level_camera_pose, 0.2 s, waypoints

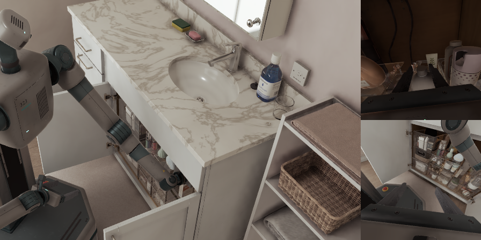R -393 1525 1248, 35 56 75, 90 1 -43, 100. L 266 1606 1496, 76 22 61, 63 1 -78, 54. Camera 1950, 5 65 76, 100 -8 0
R402881562535556575590501457100 L566902624576522561563501422054

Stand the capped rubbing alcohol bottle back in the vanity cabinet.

L563900621576522561563500422054
